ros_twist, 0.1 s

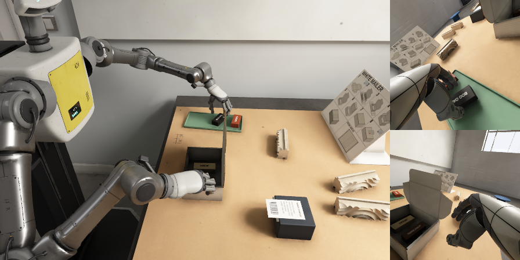R 554 -205 172, 14 50 -85, 94 19 27, 43, tips 14 22 134, 25 80 136, 7 80 135, -11 81 131. L 613 432 61, 0 0 -100, -88 47 0, 53, tips 13 -16 134, 25 -85 136, 7 -86 136, -11 -86 132. Base. Camera 617 -813 805, -8 82 -56, 100 9 -2

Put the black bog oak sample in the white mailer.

right_twist: {linear: {x: 0.000, y: 0.000, z: 0.000}, angular: {x: 0.00, y: 0.00, z: 0.00}}
right_gripper: {position: 0.043}
right_thumb: {thumb_x: 0.000, thumb_y: 0.000, thumb_z: 0.000}
right_index: {index_x: 0.000, index_y: 0.000, index_z: 0.000}
right_middle: {middle_x: 0.000, middle_y: 0.000, middle_z: 0.000}
right_ring: {ring_x: 0.000, ring_y: 0.000, ring_z: 0.000}
left_twist: {linear: {x: 0.001, y: 0.001, z: -0.073}, angular: {x: 0.00, y: 0.00, z: 0.00}}
left_gripper: {position: 0.054}
left_thumb: {thumb_x: 0.000, thumb_y: 0.000, thumb_z: 0.000}
left_index: {index_x: 0.000, index_y: 0.000, index_z: 0.000}
left_middle: {middle_x: 0.000, middle_y: 0.000, middle_z: 0.000}
left_ring: {ring_x: 0.000, ring_y: 0.000, ring_z: 0.000}
cmd_vel: {linear: {x: 0.000, y: 0.000}, angular: {z: 0.00}}
